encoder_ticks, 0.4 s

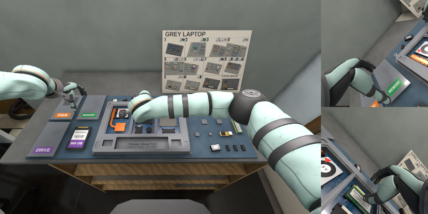R joints 82 19 -81 89 52 -99 126, 546 70 59, 28 0 -96, 96 1 28, 37, tips 13 13 104, 20 63 106, 6 63 105. L joints 95 89 -102 115 73 -49 76, 515 334 112, -1 0 -100, -100 2 1, 76, tips 13 5 105, 20 -84 105, 5 -84 105. Torso joints 244. Base. Head 0 43. Camera 142 2 525, 64 0 -77, 0 -100 0
2981,2259,1126,3063,2637,922,3480,37,13,13,104,20,63,106,6,63,105,3126,3059,883,3351,2880,1493,2908,76,13,5,105,20,-84,105,5,-84,105,244,0,0,2048,2047,2538

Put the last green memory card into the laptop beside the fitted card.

2993,2266,1141,3080,2658,896,3482,35,13,15,105,20,63,106,6,63,105,3126,3061,883,3355,2876,1493,2911,76,13,5,105,20,-84,105,5,-84,105,246,0,0,2048,2047,2538
